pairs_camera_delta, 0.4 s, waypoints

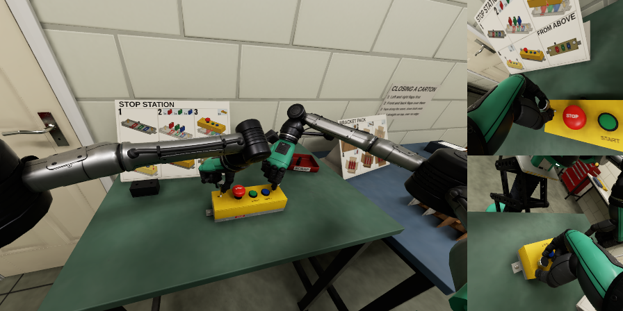R 140 89 506, -6 84 53, -57 41 -71, 16, tips 15 25 125, 15 68 125, 6 43 74, -10 40 66, -21 39 60. L -39 92 456, -6 85 53, 70 41 -59, 3, tips 16 -34 124, 16 -59 125, 7 -44 66, -10 -42 59, -21 -41 53. Base. Camera 1297, 5 -85 -53

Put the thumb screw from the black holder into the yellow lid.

R: position x=+0 y=+0 z=+0 grip=-1 thumb thumb_x=+0 thumb_y=+0 thumb_z=+0 index index_x=+0 index_y=+0 index_z=+0 middle middle_x=+0 middle_y=+0 middle_z=+0 ring ring_x=+0 ring_y=+0 ring_z=+0 little little_x=+0 little_y=+0 little_z=+0 | L: position x=+0 y=+9 z=+6 grip=-1 thumb thumb_x=-1 thumb_y=+0 thumb_z=+0 index index_x=+0 index_y=-2 index_z=+0 middle middle_x=-1 middle_y=+0 middle_z=+6 ring ring_x=+0 ring_y=+1 ring_z=+5 little little_x=+1 little_y=+2 little_z=+5
